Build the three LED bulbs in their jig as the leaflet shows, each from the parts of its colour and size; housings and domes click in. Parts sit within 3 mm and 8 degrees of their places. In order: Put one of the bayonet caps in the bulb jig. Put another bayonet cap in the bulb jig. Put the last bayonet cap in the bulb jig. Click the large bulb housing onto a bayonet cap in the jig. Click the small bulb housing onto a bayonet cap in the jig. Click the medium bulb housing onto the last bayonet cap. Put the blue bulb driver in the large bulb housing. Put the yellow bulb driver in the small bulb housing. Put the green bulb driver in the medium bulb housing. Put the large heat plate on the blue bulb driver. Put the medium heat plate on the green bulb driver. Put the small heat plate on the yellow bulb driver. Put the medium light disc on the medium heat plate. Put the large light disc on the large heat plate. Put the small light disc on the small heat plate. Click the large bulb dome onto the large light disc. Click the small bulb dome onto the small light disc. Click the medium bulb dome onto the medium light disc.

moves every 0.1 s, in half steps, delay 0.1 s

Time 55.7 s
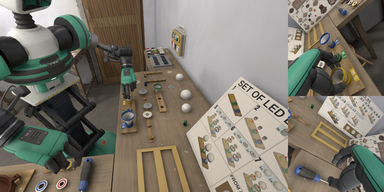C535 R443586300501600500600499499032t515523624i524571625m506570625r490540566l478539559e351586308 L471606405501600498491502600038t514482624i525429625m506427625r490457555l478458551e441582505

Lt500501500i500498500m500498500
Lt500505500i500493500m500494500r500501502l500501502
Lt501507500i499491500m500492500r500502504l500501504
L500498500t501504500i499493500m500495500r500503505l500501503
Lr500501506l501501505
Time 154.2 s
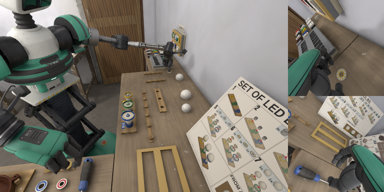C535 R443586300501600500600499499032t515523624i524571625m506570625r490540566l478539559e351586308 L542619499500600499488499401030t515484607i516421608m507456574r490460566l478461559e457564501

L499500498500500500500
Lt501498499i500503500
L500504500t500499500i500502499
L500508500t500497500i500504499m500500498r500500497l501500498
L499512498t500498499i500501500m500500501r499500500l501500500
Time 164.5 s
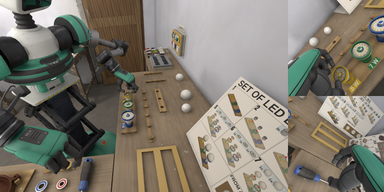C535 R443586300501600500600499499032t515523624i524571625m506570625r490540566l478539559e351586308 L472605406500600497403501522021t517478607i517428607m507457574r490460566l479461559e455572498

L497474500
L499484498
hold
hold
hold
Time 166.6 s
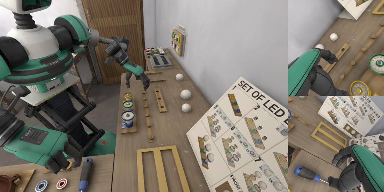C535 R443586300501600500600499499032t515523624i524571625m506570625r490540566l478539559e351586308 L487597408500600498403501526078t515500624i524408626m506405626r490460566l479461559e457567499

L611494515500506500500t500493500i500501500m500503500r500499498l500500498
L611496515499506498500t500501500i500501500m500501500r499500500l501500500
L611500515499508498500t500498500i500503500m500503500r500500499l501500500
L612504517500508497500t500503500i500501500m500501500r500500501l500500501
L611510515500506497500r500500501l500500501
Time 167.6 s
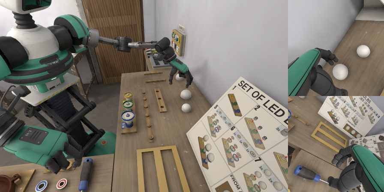C535 R443586300501600500600499499032t515523624i524571625m506570625r490540566l478539559e351586308 L544600415499600499408499538073t515497625i524409626m506409625r490460566l479461560e463565488

L548528506500506497500
L528524503500504497500
L514514502
hold
hold
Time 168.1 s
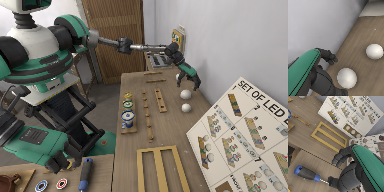C535 R443586300501600500600499499032t515523624i524571625m506570625r490540566l478539559e351586308 L553606416500600499409500541073t515497625i524409626m506409625r490460566l479461560e465565481

hold
L497508500
L497518500
L499530498500502500500e498504501
L499538498
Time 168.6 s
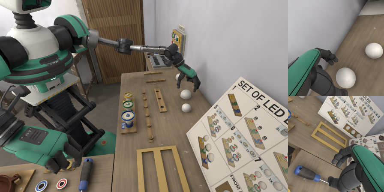C535 R443586300501600500600499499032t515523624i524571625m506570625r490540566l478539559e351586308 L553609416500600499409501542073t515498625i524409626m506409625r490460566l479461560e465566481

L500538500
L499532498
L498522501
L498514501
hold
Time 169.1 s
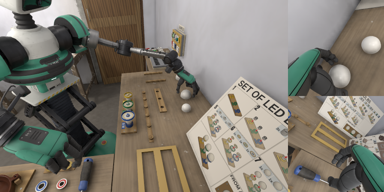C535 R443586300501600500600499499032t515523624i524571625m506570625r490540566l478539559e351586308 L553617416500600499409501542073t515497625i524409626m506409625r490460566l479461560e465568480

hold
hold
Lt500498500i500504500m500505500
hold
Li500504500m500505500
Lt500498500i500504500m500505500
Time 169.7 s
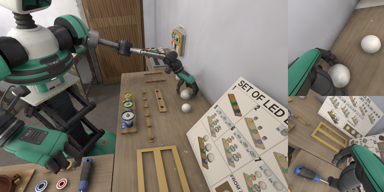C535 R443586300501600500600499499032t515523624i524571625m506570625r490540566l478539559e351586308 L553617416500600499409501542068t515496625i524413626m506413625r490460566l479461560e464569480

Li500504500m500505500
Lt500498500i500504500m500505500
Lt500498500i500504500m500505500
Li500505500m500505500
Lt500497500i500505500m500505500
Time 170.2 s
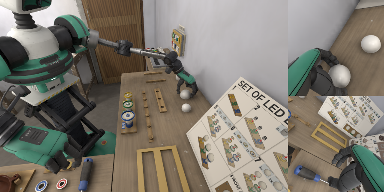C535 R443586300501600500600499499032t515523624i524571625m506570625r490540566l478539559e351586308 L553617416500600499409501542059t515494625i524419626m506421625r490460566l479461560e464569480

Li500505500m500505500
Li500505500m500505500
Lt500502500i500506500m501500500
Li500506500
Lt500496500i500502500m500503499
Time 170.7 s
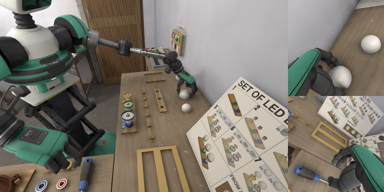C535 R443586300501600500600499499032t515523624i524571625m506570625r490540566l478539559e351586308 L553617416500600499409501542053t515494625i524426626m506425626r490460566l479461560e464569480

Lt501481498i499506498m499510497r500500498l500500498
Lt502468496i499511497m499515496r500500497
L500494500t502467494i498515496m500515495l501500497
L500484500t502467494i498517496m500517495r500500497
L498466497500504500500t502467493i498518496m500518494r500500497l501499497
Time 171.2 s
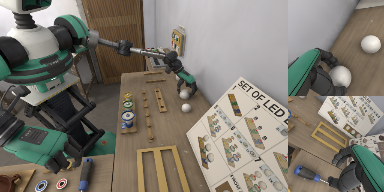C535 R443586300501600500600499499032t515523624i524571625m506570625r490540566l478539559e351586308 L553617416500600499409501542047t515489625i524428625m506427625r490460563l479461557e464568480

L492448493500510500500
L478434484500514500500r500500497l500500498
L457428470500516500500l500500498
L440434458500516500500r500499497l500500498
L428444450500516500500
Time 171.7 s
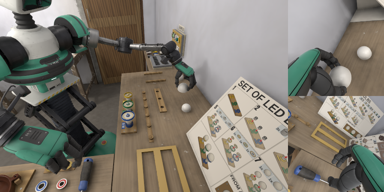C535 R443586300500600500600500499032t515523624i524571625m506570625r490540566l478539559e351586308 L547602412501600499414501551046t515490625i524429625m507428625r490460559l479460554e465565483

L421456445498518501500r500499498l500499498e500492510
L417466443500518503500e501494504
L416472441500516503500e500498497
L414478438498516501500r500499499l500499499e501502492
L414482438500516500500
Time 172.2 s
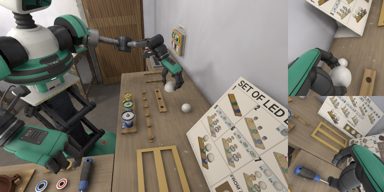C535 R443586300500600500600500499032t515523624i524571625m506570625r490540566l478539559e351586308 L528593399501600499422501562046t515490625i524429625m507428625r490459557l478459551e465564485

L412488439501516502500
L415490440500518503500r499499499
L414494438498518501500
L412498439500516500500
L412500439500516500500
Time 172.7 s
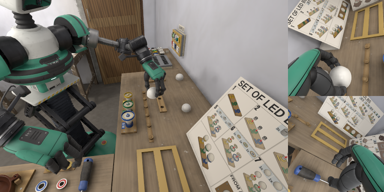C535 R443586300500600500600500499032t515523624i524571625m506570625r490540566l478539559e351585308 L503589381501600499433501575046t515490625i524429625m507428625r490458556l478458551e465566480

L413504441498516501500
L415510440498516501500
L423514446501516502500e502510460
L434516455501518502500e501508469
L451514467498516501500e498508478
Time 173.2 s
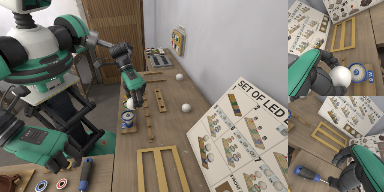C535 R443586300500600500600500499032t515523624i524571625m506570625r490540566l478539559e351585308 L481592367500600499445501583046t515490625i524429625m507428625r490457556l478458551e466570470

L467514477498512501500
L481510489
L492504496500502500500
hold
hold
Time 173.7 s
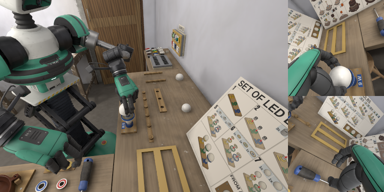C535 R443586300501600500600499499032t515523624i524571625m506570625r490540566l478539559e351585308 L475594362500600499451501587046t515490625i524429625m507428625r490457556l478458551e465571466

L500500500
L502502499500500497500
L503504498
L505504496501500494500
L505506496
L502506499
L500508500
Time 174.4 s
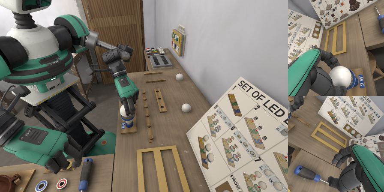C535 R443586300501600500600499499032t515523624i524571625m506570625r490540566l478539559e351586308 L476596362503600499451502587046t515490625i524429625m507428625r490457556l478458551e465571466

L500508500
L500510500
L500510500
L501510502
L501508502
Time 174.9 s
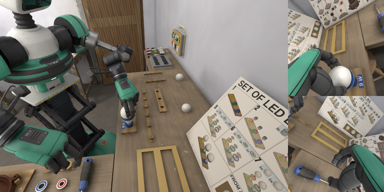C535 R443586300501600500600499499032t515523624i524571625m506570625r490540566l478539559e351586308 L476598362503600499451502587046t515490625i524429625m507428625r490457556l478458551e465572466

L498508501
hold
hold
hold
L500504500
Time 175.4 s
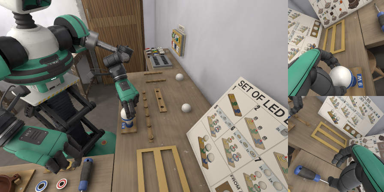C535 R443586300501600500600499499032t515523624i524571625m506570625r490540566l478539559e351585308 L476599362503600499451502587046t515490625i524429625m507428625r490457556l478458551e464573467

L500510500
L500516500
L500520500
L500522503
L500524503
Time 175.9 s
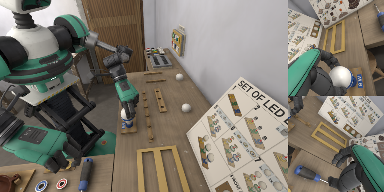C535 R443585301501600500600499499032t515523624i524571625m506570625r490540566l478539559e351585308 L476600361503600498451503587046t515490624i524429625m507429625r490457556l478458551e464573467

L501526502
L501526502503500500500
L500526503
Lt502473496i498513497m499513497
Lt502479498i499510498m499511498r500500501l501500501
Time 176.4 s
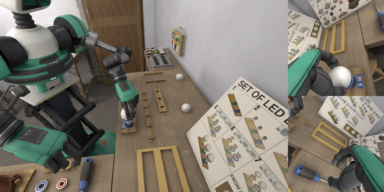C535 R443585301501600500600499499032t515523624i524571625m506570625r490540566l478539559e351586308 L476600361504600498451503587046t514490624i524430625m507429625r490457556l478458551e464574466

Lt502485499i499507499m500508499r500500502l501501502
Lt501491500i499504499m500505499r500501503l501501503
L503504500501500502500t501495500i500502500m500503500r500500501l500500501
L501508502t500499500i500501500m499500500r500500498l500500499
Lt500499500i500499500m500499500r500500498
L497504502t499500500i500499500m500498500r500500498l500499499
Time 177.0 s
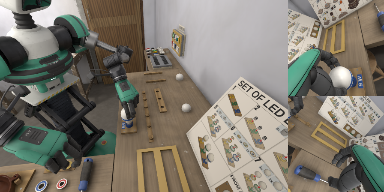C535 R443586300501600500600499499032t515523624i524571625m506570625r490540566l478539559e351586308 L476600361503600499451503587049t514493624i524429626m506428625r490458558l478459552e464574466

L498502501t500501500i500498500m500498500l500499499
L500500500i500497500m500498500
L500500500t501505500i500486500m500488500r500500503l500501501
Lt501507500i499481499m500482500r500501504l501503503
Lt501504500i499486499m500487500r500503505l501502506
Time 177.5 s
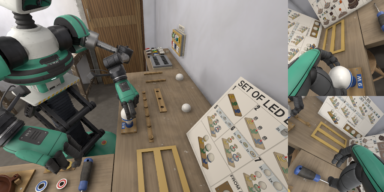C535 R443586300501600500600499499032t515523624i524571625m506570625r490540566l478539559e351586308 L476600361503600499451503587057t514495624i524423626m506423625r490458557l478458551e464574466

Lt501500500i500496500m500495500r500501506l500500504
Lt500496500m500501500l500500503
L500492500t500496500r500499503l500500502
L500480500i500501500r500500502
L500462500r500500502l501500502
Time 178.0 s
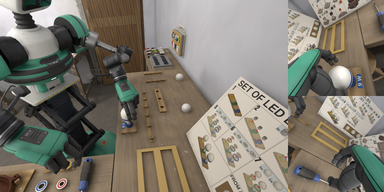C535 R443586300501600500600499499032t515523624i524571625m506570625r490540566l478539559e351585308 L476600361503600499451502587071t515497624i524410626m506411625r490460564l478460557e464573466

L500442500
L522440508500496500500
L560458522501490502500l500501501
L593480534501486502500
L605496540500486503500
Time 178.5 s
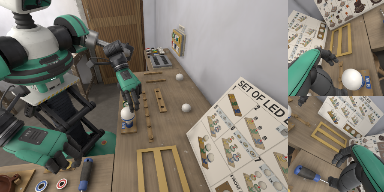C535 R443586300501600500600499499032t515523624i524571625m506570625r490540566l478539559e351585308 L481588363503600499448502586069t515496624i524411625m506411625r490460566l479461559e466569466

L603506541498486501500
L603512541500484500500
L602518540500484500500e503488513
L604522538500484500500
L602526540500484500500
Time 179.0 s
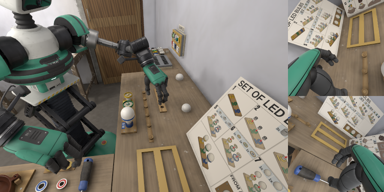C535 R443586300501600500600499499032t515523624i524571625m506570625r490540566l478539559e351585308 L508589373501600499437501578069t515496624i524411625m506411625r490460566l478461560e467566470

L601530538500484500500
L598534538500484500500
L594542536500484500500
L583546532500486500500
L568546525499486498500
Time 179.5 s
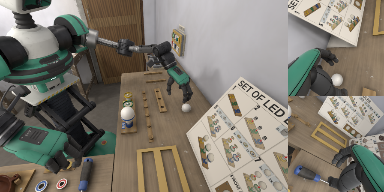C535 R443586300501600500600499499032t515523624i524571625m506570625r490540566l478539559e351585308 L532597382500600500428500569069t515496624i524411625m506411625r490460566l478461560e468565468

L549540517499486498500
L531534511499488498500
L515522503502492499500
hold
L500500500
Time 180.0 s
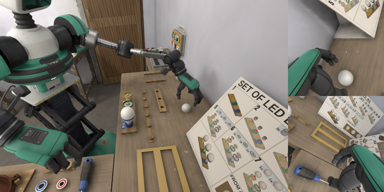C535 R443586300501600500600499499032t515523624i524571625m506570625r490540566l478539559e351585308 L547608388499600499420500560069t515496624i524411625m506411625r490460566l478461560e468565462

hold
hold
L500512500t500495500i500505500m500504500
L499526498499500498500t500491500i500504500r500500499l501500499
L497536500t500497500i500501500m500502500r500501500l501500500
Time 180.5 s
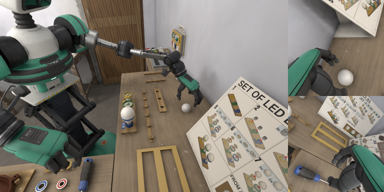C535 R443586300501600500600499499032t515523624i524571625m506570625r490540566l478539559e351585308 L547609388500600500420500560065t515493624i524414625m506413625r490460566l478461560e468565462

L497538500t500494500i500503500m500503500r500500499
L498532501t500501500i500501500m500501500r500500501
L500522500r500499500
L500510500
hold
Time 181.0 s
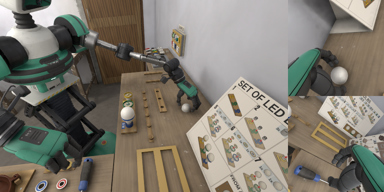C535 R443586300501600500600499499032t515523624i524571625m506570625r490540566l478539559e351585308 L547617387500600499420501560059t515490624i524416625m506416625r490460566l479461560e466569462

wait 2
Lt500495500i500505500m501505500
hold
Lt500495500i500505500m500505500
Lt500496500i500505500m500505500
Lt500496500i500505500m500505500
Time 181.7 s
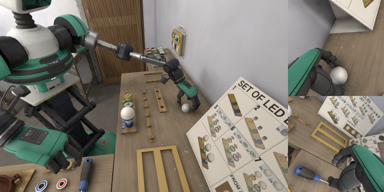C535 R443586300501600500600499499032t515523624i524571625m506570625r490540566l478539559e351585308 L547617387500600499420501560050t515486624i524421625m507420625r490459566l479461560e466569462

Lt500496500i500505500m500505500
Lt500496500i500505500m500505500
Lt500496500i500505500m500505500
Lt500501500i500505500m500501500
Li500506500m500499500
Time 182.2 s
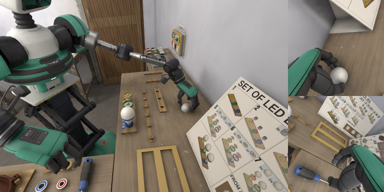C535 R443586300501600500600499499032t515523624i524571625m506570625r490540566l478539559e351585308 L547617387500600499420501560039t515481624i524428625m506427625r490459566l479461560e466569462

Lt500494499i500503499m500503499
Lt501481496i499506498m500509497r500500497l500500498
Lt502479496i499506498
Lt502484497r500500497l501500497
L500492500t502482496i499509498m499509497r500500497l501499497
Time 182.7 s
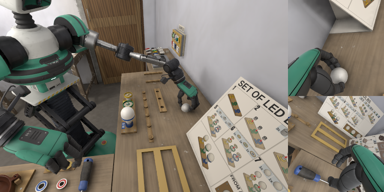C535 R443586300501600500600499499032t515523624i524571625m506570625r490540566l478539559e351585308 L547617387500600499420501560035t515479624i524430625m507429625r490459564l479461558e466569462

L500482500t502479495i498510497m499511497r500500497
L496464501497506500500r500500497l500500498
L488448504498516501500t501477494i498512497m500512496r500500497l500500498
L469434509500524500500t501476494l500500498e508482539
L444430513500528500500t502474493i499512497m500512496r500499497l500499498e503484559
